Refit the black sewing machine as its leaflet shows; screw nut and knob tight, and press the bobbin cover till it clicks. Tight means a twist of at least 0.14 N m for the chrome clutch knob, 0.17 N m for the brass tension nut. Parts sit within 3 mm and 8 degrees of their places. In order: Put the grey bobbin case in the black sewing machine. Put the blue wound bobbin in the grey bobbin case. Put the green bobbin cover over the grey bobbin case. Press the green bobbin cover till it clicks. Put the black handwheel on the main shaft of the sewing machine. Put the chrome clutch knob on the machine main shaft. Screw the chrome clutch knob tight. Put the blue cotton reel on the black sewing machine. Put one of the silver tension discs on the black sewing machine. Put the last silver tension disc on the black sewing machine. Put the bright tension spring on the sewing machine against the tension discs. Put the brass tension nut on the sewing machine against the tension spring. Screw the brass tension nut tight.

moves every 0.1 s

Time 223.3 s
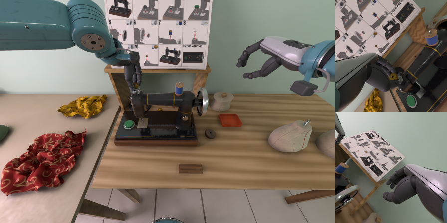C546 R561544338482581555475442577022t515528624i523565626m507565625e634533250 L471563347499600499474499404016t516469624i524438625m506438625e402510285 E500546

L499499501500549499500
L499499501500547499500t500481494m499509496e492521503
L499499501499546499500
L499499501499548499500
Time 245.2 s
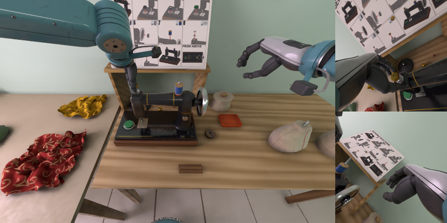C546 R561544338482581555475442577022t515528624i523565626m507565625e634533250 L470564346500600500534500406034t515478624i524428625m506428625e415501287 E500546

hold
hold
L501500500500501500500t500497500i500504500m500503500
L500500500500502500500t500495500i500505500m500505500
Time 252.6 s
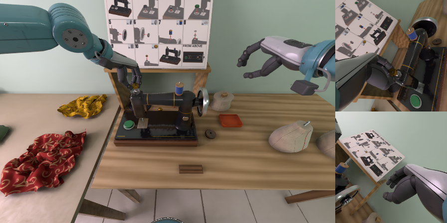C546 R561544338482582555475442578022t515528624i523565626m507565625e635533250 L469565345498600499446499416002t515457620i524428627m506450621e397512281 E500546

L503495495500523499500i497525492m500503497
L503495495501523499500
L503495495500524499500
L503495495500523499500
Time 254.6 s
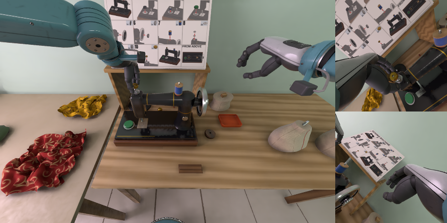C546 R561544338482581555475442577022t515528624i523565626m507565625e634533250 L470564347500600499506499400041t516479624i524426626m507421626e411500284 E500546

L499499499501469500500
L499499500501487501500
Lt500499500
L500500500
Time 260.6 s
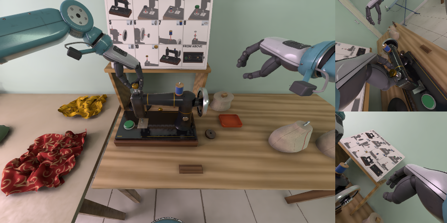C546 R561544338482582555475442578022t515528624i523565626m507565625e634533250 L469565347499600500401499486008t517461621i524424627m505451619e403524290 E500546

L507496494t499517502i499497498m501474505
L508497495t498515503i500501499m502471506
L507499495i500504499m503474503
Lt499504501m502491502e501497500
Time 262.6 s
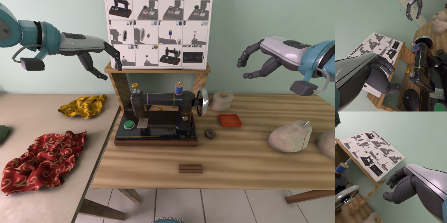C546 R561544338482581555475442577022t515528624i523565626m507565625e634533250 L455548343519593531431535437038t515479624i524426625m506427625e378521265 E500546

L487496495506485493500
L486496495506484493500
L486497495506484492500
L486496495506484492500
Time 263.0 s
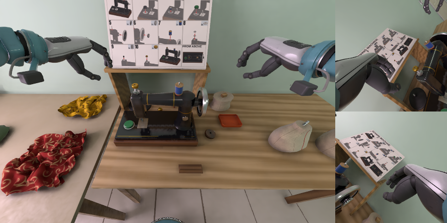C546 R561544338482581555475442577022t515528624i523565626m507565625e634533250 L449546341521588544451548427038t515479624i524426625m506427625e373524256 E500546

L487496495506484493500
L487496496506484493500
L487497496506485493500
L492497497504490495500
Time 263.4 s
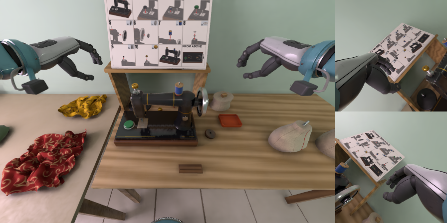C546 R561544338482581555475442577022t515528624i523565626m507565625e634533250 L444544339518581555473558423038t515479624i524426625m506427625e370529251 E500546

hold
L500500501
hold
hold
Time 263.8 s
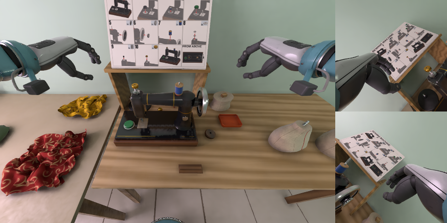C546 R561544338482581555475442577022t515528624i523565626m507565625e634533250 L443544340518581556475559423038t515479624i524426625m506427625e370529250 E500546

hold
hold
hold
hold
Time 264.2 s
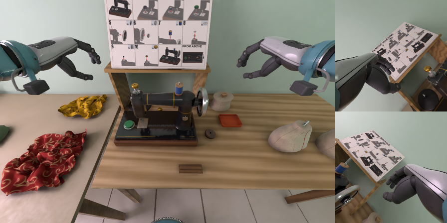C546 R561544338482581555475442577022t515528624i523565626m507565625e634533250 L444544340518581556475558423038t515479624i524426625m506427625e370529250 E500546

hold
hold
hold
hold
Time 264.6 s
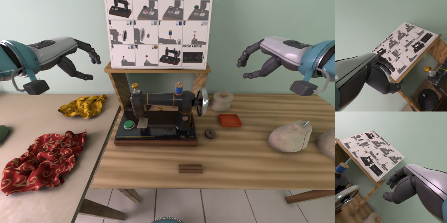C546 R561544338482581555475442577022t515528624i523565626m507565625e634533250 L444544340518581556475558423038t515479624i524426625m506427625e370529250 E500546

done
